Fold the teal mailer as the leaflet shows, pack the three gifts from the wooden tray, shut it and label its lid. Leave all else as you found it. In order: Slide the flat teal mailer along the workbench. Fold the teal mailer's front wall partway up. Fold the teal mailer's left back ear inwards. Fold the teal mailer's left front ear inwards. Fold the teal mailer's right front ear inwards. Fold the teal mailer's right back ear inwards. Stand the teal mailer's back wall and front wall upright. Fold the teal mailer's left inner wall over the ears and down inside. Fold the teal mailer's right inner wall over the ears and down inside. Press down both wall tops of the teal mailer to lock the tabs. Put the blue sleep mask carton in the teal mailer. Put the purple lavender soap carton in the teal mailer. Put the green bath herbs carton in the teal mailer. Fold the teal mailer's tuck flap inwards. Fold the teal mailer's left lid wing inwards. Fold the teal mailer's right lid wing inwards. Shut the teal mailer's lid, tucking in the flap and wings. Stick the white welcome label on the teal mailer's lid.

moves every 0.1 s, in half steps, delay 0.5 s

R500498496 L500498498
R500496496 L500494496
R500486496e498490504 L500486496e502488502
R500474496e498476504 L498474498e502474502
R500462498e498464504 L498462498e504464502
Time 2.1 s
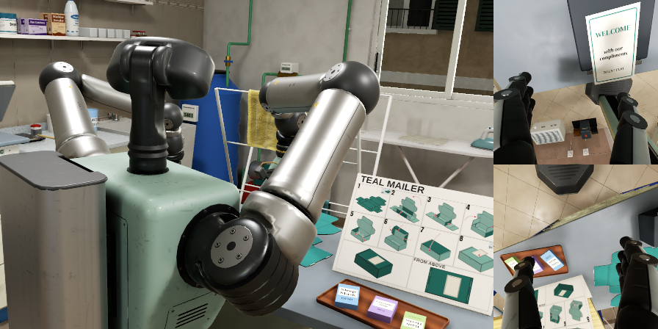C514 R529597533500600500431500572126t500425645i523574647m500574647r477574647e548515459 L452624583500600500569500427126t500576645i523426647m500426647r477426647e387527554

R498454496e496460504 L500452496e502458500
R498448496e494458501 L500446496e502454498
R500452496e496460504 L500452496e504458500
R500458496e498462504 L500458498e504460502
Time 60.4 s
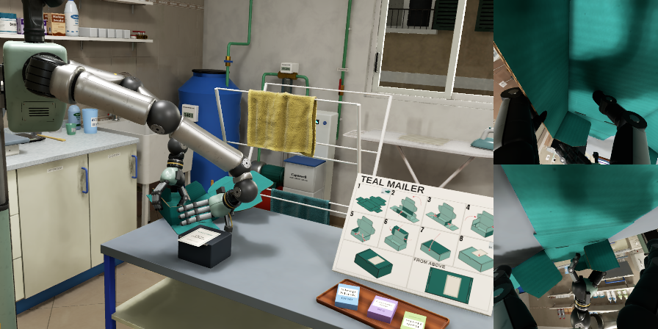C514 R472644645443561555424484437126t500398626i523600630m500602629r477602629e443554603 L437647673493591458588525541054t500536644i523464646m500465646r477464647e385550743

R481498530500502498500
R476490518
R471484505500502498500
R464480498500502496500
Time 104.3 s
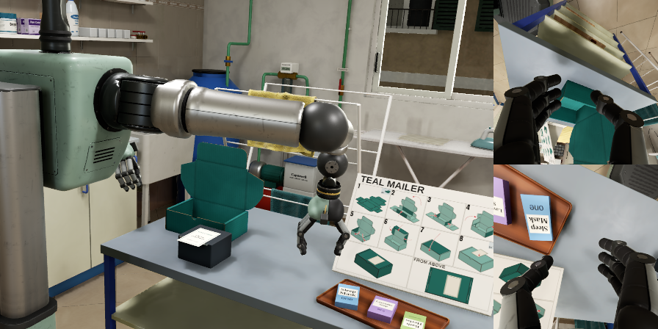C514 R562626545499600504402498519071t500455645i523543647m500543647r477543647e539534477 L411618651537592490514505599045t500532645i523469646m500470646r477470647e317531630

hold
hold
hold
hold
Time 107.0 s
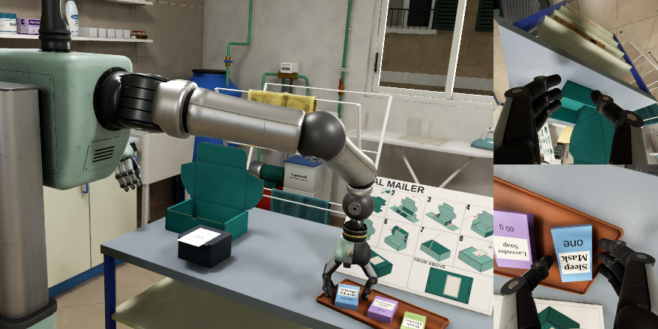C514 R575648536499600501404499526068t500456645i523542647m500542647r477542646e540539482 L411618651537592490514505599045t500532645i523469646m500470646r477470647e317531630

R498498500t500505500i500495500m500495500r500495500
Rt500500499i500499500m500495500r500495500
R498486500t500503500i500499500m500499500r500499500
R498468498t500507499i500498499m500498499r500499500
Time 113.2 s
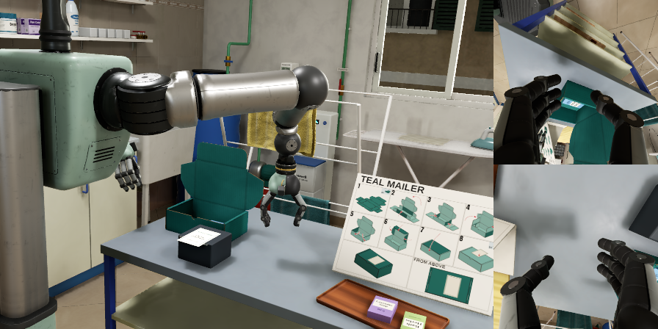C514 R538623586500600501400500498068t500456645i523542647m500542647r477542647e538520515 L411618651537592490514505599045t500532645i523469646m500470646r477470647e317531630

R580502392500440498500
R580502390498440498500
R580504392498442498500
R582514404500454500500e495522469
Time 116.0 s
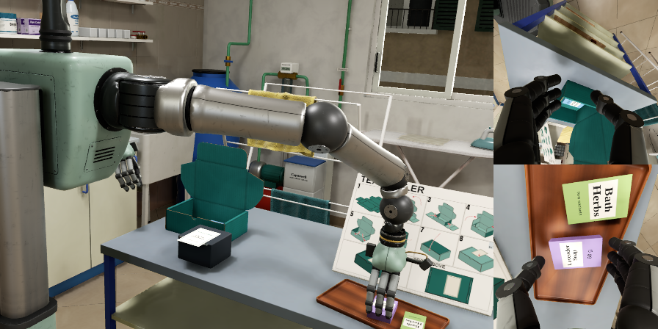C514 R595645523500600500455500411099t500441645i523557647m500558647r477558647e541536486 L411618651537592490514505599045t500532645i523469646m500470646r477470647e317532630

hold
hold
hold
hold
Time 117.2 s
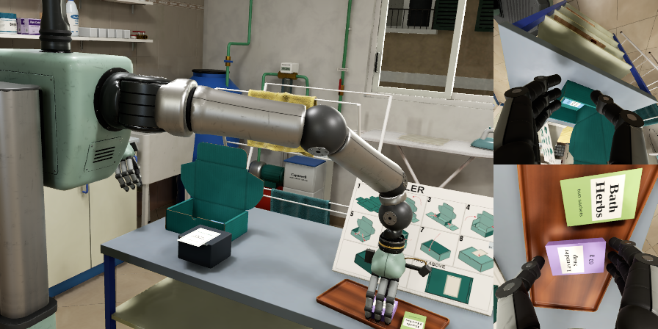C514 R595648523500600500455500411099t500441645i523557647m500558647r477558647e541537487 L411618651537592490514505599045t500532645i523469646m500470646r477470647e317532630

Rt500503500i500496500m500496500r500496500
Ri500496500m500496500r500496500
Ri500496500m500496500r500496500
Rt500501500i500496500m500496500r500495500
Rt500502500i500495500m500496500r500495500
Rt500503500m500496500r500495500
Rt500499500i500500499m500496500r500501500
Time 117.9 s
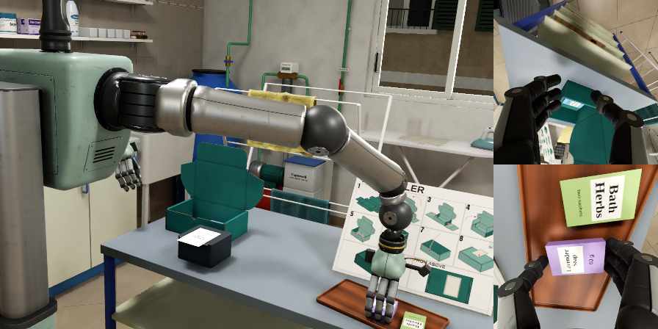C514 R595648523500600500455500411088t500447645i523552647m500552647r477552647e541537487 L411618651537592490514505599045t500532645i523469646m500470646r477470647e317532630

Ri500501500m500495500r500501500
Rt500503500i500499500m500499500r500499500
Rt500508500i500496500m500499500r500496500
Rt500511500i500494500m500497500r500494500
Ri500495500r500495500
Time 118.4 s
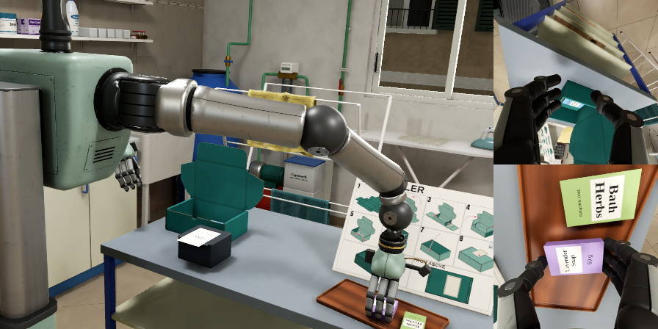C514 R595648523500600500455500411084t500447645i523549646m500548647r477549647e541537487 L411618651537592490514505599045t500532645i523469646m500470646r477470647e317532630

Rt500510500i500494500m500494500r500494500
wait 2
R496476498m500495500
R494454501500502500500
R485436512500508500500
R471430529500518500500
R443440560500540500500
R416456592500558500500
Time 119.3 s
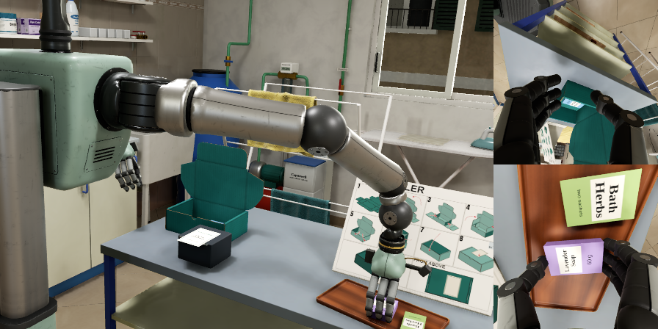C514 R595647523500600500455500411082t500448645i523548646m500548647r477548647e541536486 L412618651537592490514505599045t500532645i523469646m500470646r477470647e317532630

R404464607500566500500
R404464607500568500500e507486545
R405468605500568500500
R405470605502566500500
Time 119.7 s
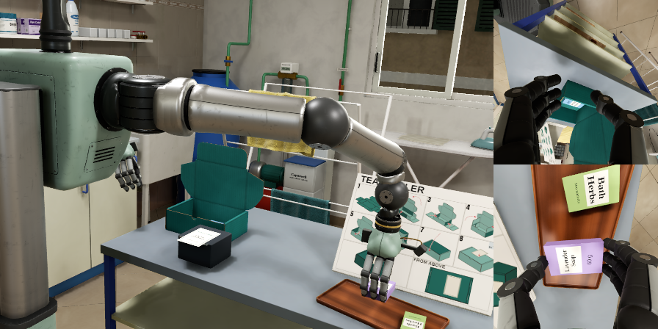C514 R588634529500600500441500419082t500448645i523548646m500548647r477548647e540532481 L411618651537592490514505599045t500532645i523469646m500470646r477470647e317532630

R405478605502558502500e502494581 Le502502502
R404482609500550502500e496484598
R408486609500546500500e489472607
R408486611500546500500e480478615
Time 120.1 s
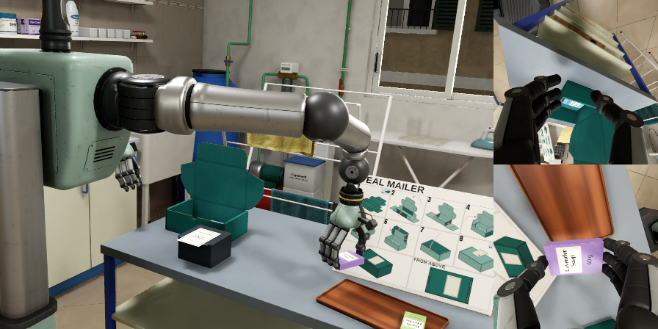C514 R568626553501600500410501457082t500448645i523548646m500548647r477548647e541530489 L411618651537592490514505599045t500532645i523469646m500470646r477470647e317531630

R408488609500546500500e472484616
R408488609500546500500e461490619
R410488609502546500500e454490612
R408488609502546500500e442488615
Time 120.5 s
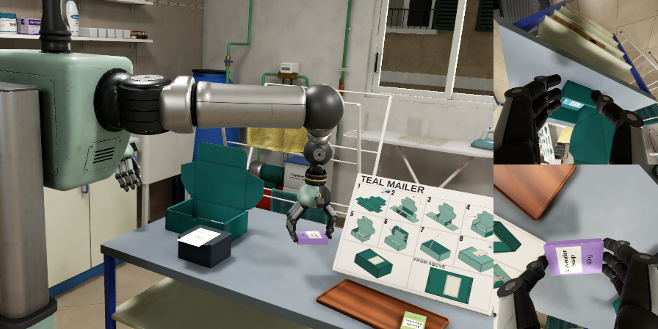C514 R548623577501600500400501495082t500448645i523548646m500548647r477548647e540526508 L411618651537592490514505599045t500532645i523469646m500470646r477470647e317532630

R401490602502536500500e434494610
R394494593502524500500e431506599
R387502585500512500500e424514595
R383504578
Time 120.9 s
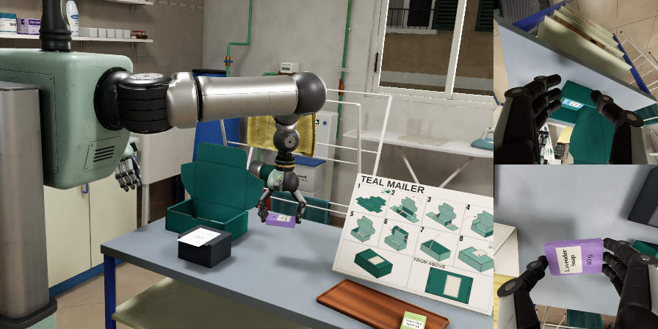C514 R528621601500600500404500529082t500448645i523548646m500548647r477548647e533523532 L411618651537592490514505599045t500532645i523469646m500470646r477470647e317532630

R379506576
R386508572
R406528556502500500500
R438548538
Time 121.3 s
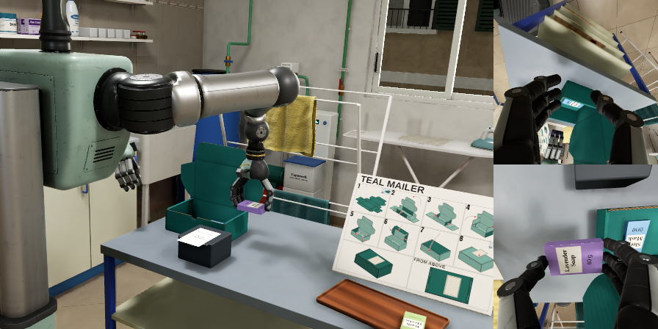C514 R506620623500600500412500547082t500448645i523548646m500548647r477548647e518523554 L411618651537592490514505599045t500532645i523469646m500470646r477470647e317532630

R470570517
R492582503
R502576496
R502554496
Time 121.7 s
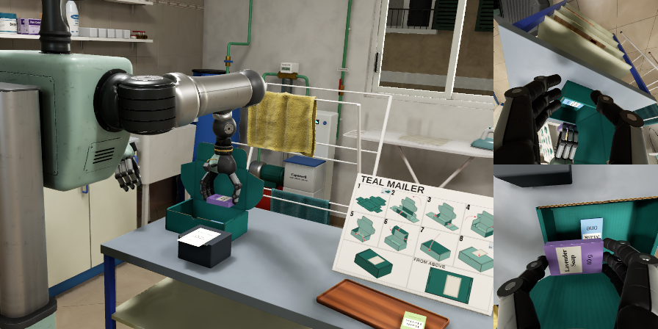C514 R481624639500600499412500548082t500448645i523548646m500548647r477548647e498528571 L411618651537592490514505599045t500532645i523469646m500470646r477470647e317532630

R500534496
R498518496
R500506496
hold
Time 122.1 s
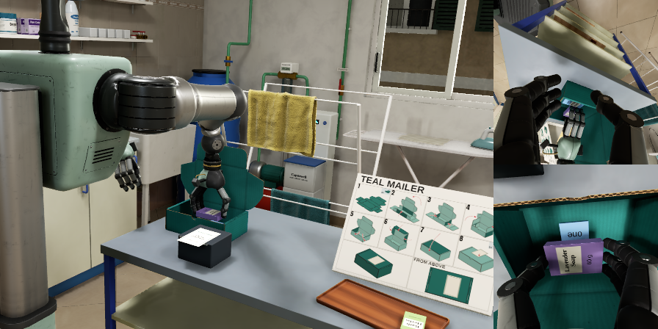C514 R477640641500600499412500548082t500448645i523548646m500548647r477548647e490539574 L411618651537592490514505599045t500532645i523469646m500470646r477470647e317532630

hold
Rt500508500i500496500m500497500r500496500
R501500494t500503500i500499500m500499500r500499500
Rt500499500i500501500m500501500r500501500
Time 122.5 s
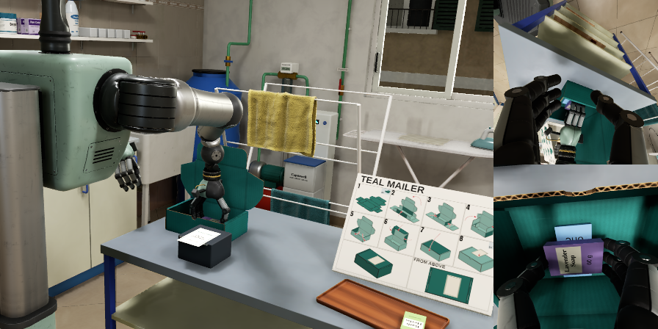C514 R477645642500600500412500548082t500448645i523548646m500548647r477548647e489542575 L411618651537592490514505599045t500532645i523469646m500470646r477470647e317532630

R502494496
R503468494t500499500i500501500m500501500r500501500
R505434492t500499500i500501500m500501500r500501500
R516408484t500497500i500503500m500503500r500503500
R533402473t500493500i500507500m500507500r500507500e546432481
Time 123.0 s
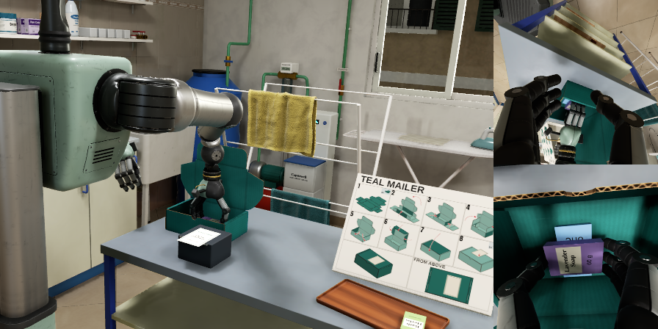C514 R477645642500600500412500548083t500448644i523548646m500548647r477548646e489542574 L411618651537592490514505599045t500532645i523469646m500470646r477470647e317532630

R565432453t500494500i500507500m500507500r500507500e564434465
R595466434t500497500
R615488422
R619492420
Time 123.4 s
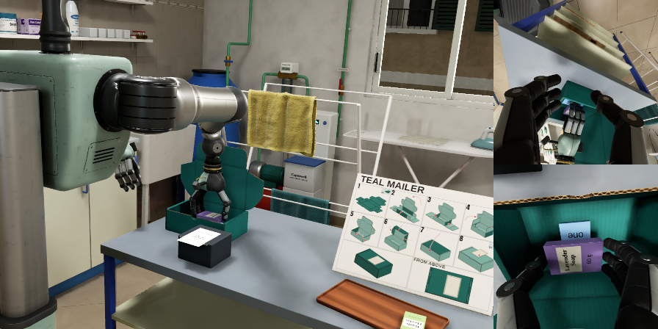C514 R478633641500600500412500548086t500446645i523550646m500550647r477550647e495535573 L411618651537592490514505599045t500532645i523469646m500470646r477470647e317532630

R613492419
R606492415e562488424
R601496404e561488414
R591498397e556494407
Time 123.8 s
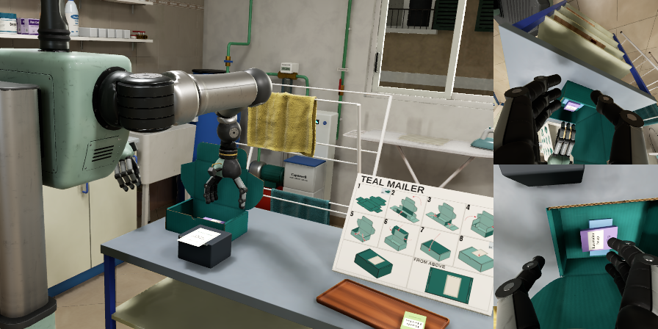C514 R497624628500600500412500548097t500442645i523556646m500556647r477556647e512525560 L411618651537592490514505599045t500532645i523469646m500470646r477470647e317531630

R586502390500498500500e551496401
R582502388
R582502388498498500500
R582504388498498500500
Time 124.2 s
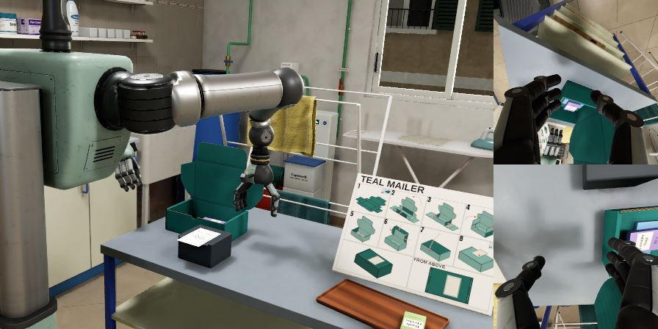C514 R521623610500600501412500547097t500442645i523556646m500556647r477556647e528522541 L411618651537592490514505599045t500532645i523469646m500470646r477470647e317531630

R582502388500498500500
R582500390500498500500
R582502388498498500500
R582502390500498500500
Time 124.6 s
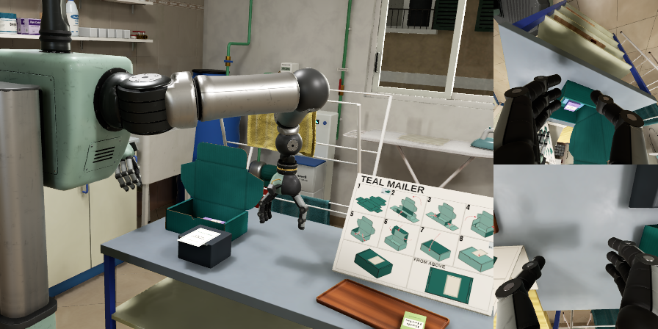C514 R539623586500600500411500546097t500442645i523556646m500556647r477556647e538522518 L411618651537592490514505599045t500532645i523469646m500470646r477470647e317531630

R582502390500498500500
R582502390498498498500
R582500390498498498500
R582500390500496500500
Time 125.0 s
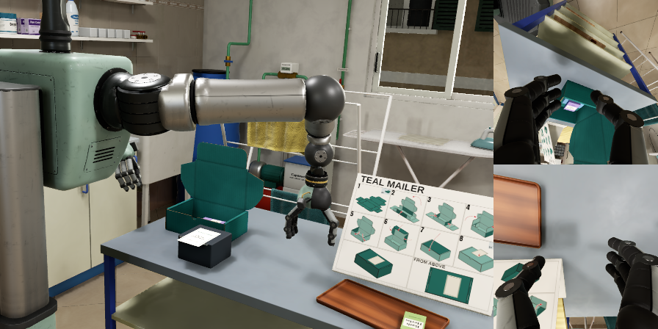C514 R558624562500600500411500545097t500442645i523556646m500556647r477556647e541524495 L411618651537592490514505599045t500532645i523469646m500470646r477470647e317531630

R582500390
R582504392498498498500
R587514401
R588526413
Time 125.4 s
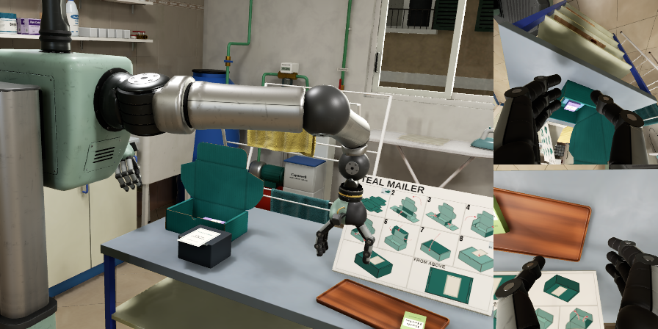C514 R576625538500600500410500543097t500442645i523556646m500556647r477556647e540528479 L411618651537592490514505599045t500532645i523469646m500470646r477470647e317532630

R575530438500498498500
R556528466
R530518483
hold
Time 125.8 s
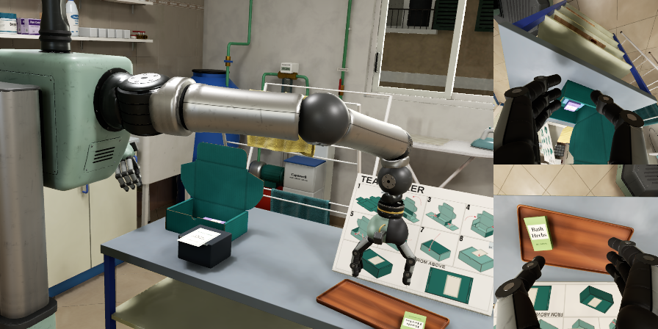C514 R595627514499600500409499542097t500442645i523556646m500556647r477556647e539530474 L411618651537592490514505599045t500532645i523469646m500470646r477470647e317532630

hold
hold
hold
hold
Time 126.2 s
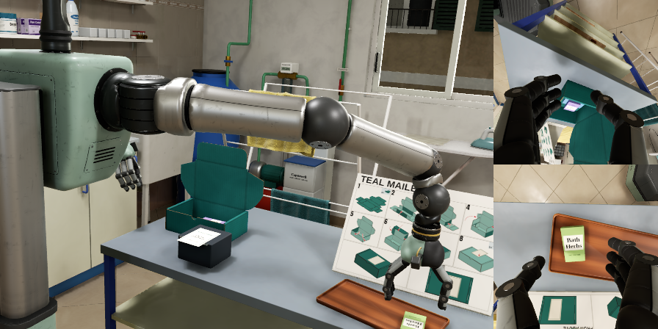C514 R608633505499600501409499541097t500442645i523556646m500556647r477556647e541533485 L412618651537592490514505599045t500532645i523469646m500470646r477470647e317532630

hold
R496498502
hold
hold
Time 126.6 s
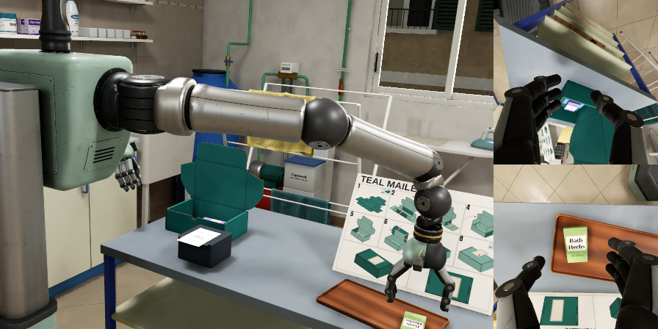C514 R608633505500600501409500541097t500442645i523556646m500556647r477556647e541533484 L411618651537592490514505599045t500532645i523469646m500470646r477470647e317532630

hold
hold
R498506500t500507500i500496500m500497500r500496500
R498516502t500511500i500492500m500493500r500493500
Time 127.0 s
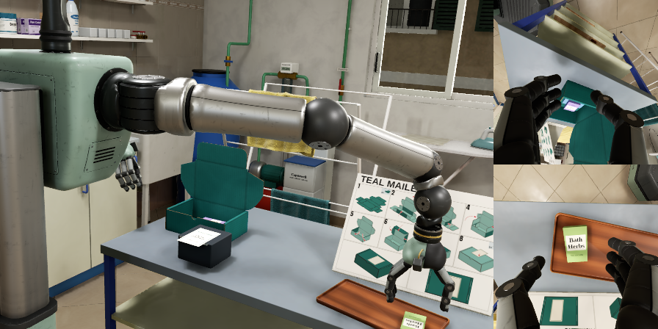C514 R608633505500600500409500541097t500442645i523556646m500556647r477556647e541533484 L411618651537592490514505599045t500532645i523469646m500470646r477470647e317532630

R498524502t500513500i500489500m500490500r500490500
R498528504i500488500m500489500r500489500
R500532502500502500500i500494500m500489500r500489500
R500530502t500504500i500495500m500495500r500495500
R498522502t500504500i500495500m500495500r500495500
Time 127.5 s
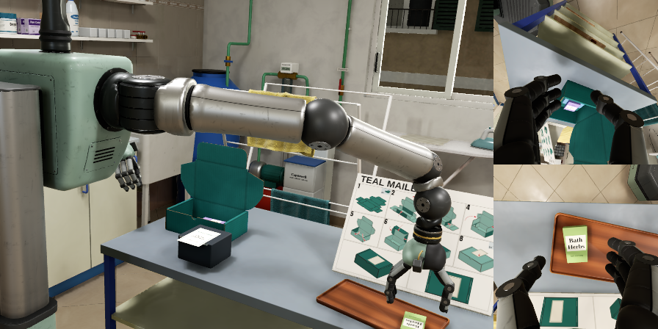C514 R608635505500600501409500541090t500446645i523553646m500554647r477553647e541534486 L411618651537592490514505599045t500532645i523469646m500470646r477470647e317532630

R496516500t500498500i500497500m500498500r500498500
R496516500t500509500i500491500m500491500r500491500
R496514498t500502500i500499500m500498500r500499500
R496510498t500507500i500497500m500497500r500497500
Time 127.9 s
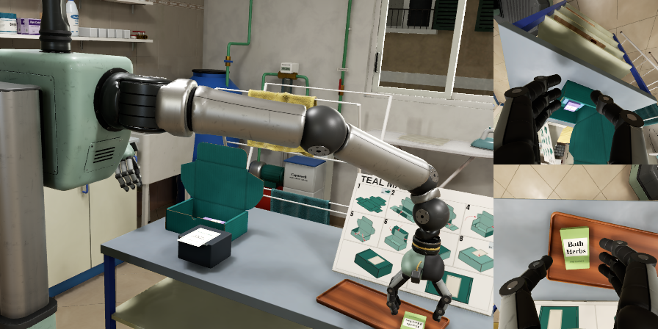C514 R608643506500600500409500542070t500455645i523543646m500542647r477542647e541538490 L412618651537592490514505599045t500532645i523469646m500470646r477470647e317532630

R498508500t500501500i500502500m500502500r500503500
Rt500499500m500502500r500502500
R496498500t500499500
Rt500499500
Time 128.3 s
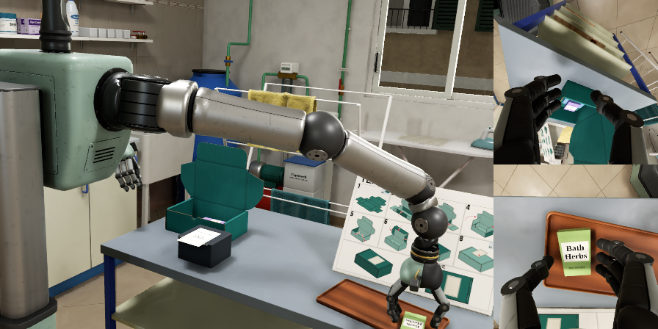C514 R608647506500600500409500542060t500459645i523537646m500537647r477537647e541541492 L411618651537592490514505599045t500532645i523469646m500470646r477470647e317532630

hold
hold
hold
R496496498
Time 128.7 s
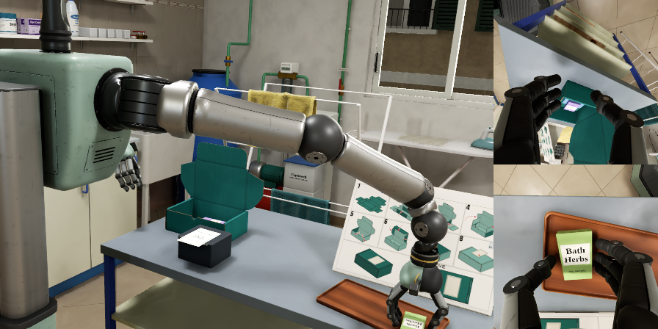C514 R608648506500600500409500542061t500460645i523538646m500538647r477539647e540542492 L412618651537592490514505599045t500532645i523469646m500470646r477470647e317532630

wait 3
Rt500504500i500497500m500496500r500497500
Rt500505500i500495500m500495500r500495500
Rm500495500
Rt500505500i500495500m500495500r500495500
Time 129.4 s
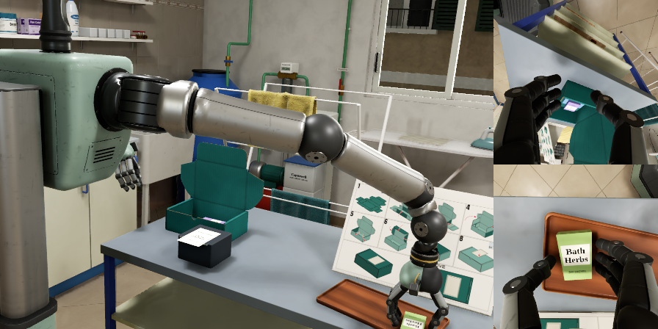C514 R608648506500600500409500542062t500460645i523539646m500539647r477539647e540542492 L411618651537592490514505599045t500532645i523469646m500470646r477470647e317532630

Rt500505500i500495500m500495500r500495500
Rt500505500i500495500m500495500r500495500
Rt500505500i500495500m500495500r500495500
Rt500500499i500495500m500499500r500495500
Rt500503500i500499500m500499500r500499500
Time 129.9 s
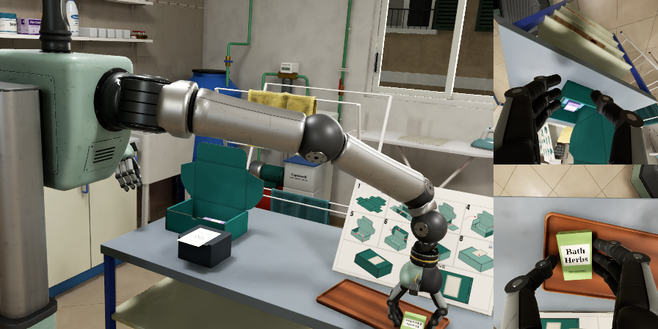C514 R608648506500600500409500542052t500464645i523534646m500534647r477534647e540542492 L411618651537592490514505599045t500532645i523469646m500470646r477470647e317532630

Rt500507499i500499500m500498500r500499500
Rt500511498i500498499m500496499r500498499
Rr500497499
Rt500510498i500495499m500494499r500495499
Rt500509498r500494499
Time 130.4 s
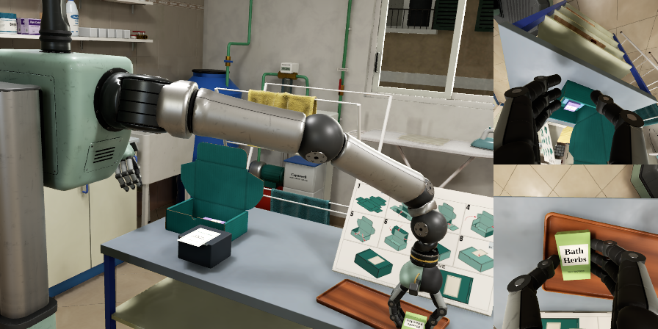C514 R608648506500600500409500542046t500467645i523530647m500530647r477530647e540542492 L411618651537592490514505599045t500532645i523469646m500470646r477470647e317532630

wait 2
R496476500
R494454501
R485436510
R471432527
R441446560500502500500
R416462592
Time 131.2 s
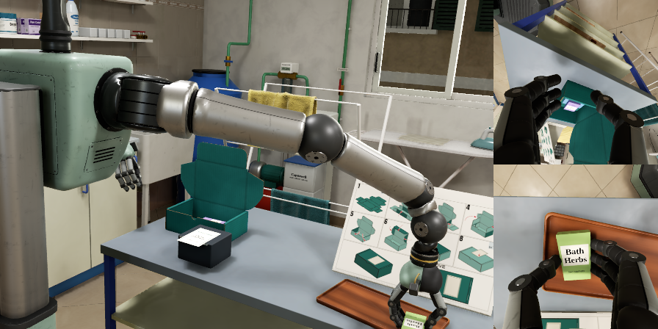C514 R608648506500600500409500542043t500469645i523530646m500530647r477530647e541541491 L411618651537592490514505599045t500532645i523469646m500470646r477470647e317532630

R405468605500502500500
R402470608500504500500
R405470605
R405472605500502502500
